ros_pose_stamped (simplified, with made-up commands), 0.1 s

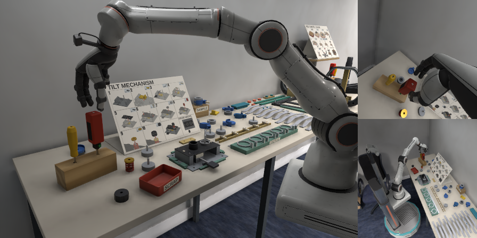R 777 307 260, 0 1 -100, 98 -22 0, 60, tips 21 26 176, 34 107 178, 9 107 178, -14 57 93, -31 56 84. Base. Camera 121 881 476, 47 -83 -31, -87 -50 1
pose: {position: {x: 0.7766, y: 0.3068, z: 0.2598}, orientation: {x: -0.781, y: -0.625, z: -0.001, w: 0.003}}
gripper: {position: 0.0598}
thumb: {thumb_x: 0.0208, thumb_y: 0.0258, thumb_z: 0.1764}
index: {index_x: 0.0339, index_y: 0.1067, index_z: 0.1783}
middle: {middle_x: 0.0085, middle_y: 0.1071, middle_z: 0.1777}
ring: {ring_x: -0.0139, ring_y: 0.0571, ring_z: 0.0934}
little: {little_x: -0.0306, little_y: 0.0557, little_z: 0.0844}
base: {forward: 0.0000, left: 0.0000, turn_left: 0.000}

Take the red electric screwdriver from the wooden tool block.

pose: {position: {x: 0.7783, y: 0.3057, z: 0.2495}, orientation: {x: -0.781, y: -0.625, z: 0.000, w: 0.004}}
gripper: {position: 0.0600}
thumb: {thumb_x: 0.0209, thumb_y: 0.0256, thumb_z: 0.1764}
index: {index_x: 0.0332, index_y: 0.1067, index_z: 0.1782}
ring: {ring_x: -0.0139, ring_y: 0.0570, ring_z: 0.0935}
little: {little_x: -0.0305, little_y: 0.0558, little_z: 0.0839}
base: {forward: -0.0001, left: 0.0000, turn_left: 0.000}
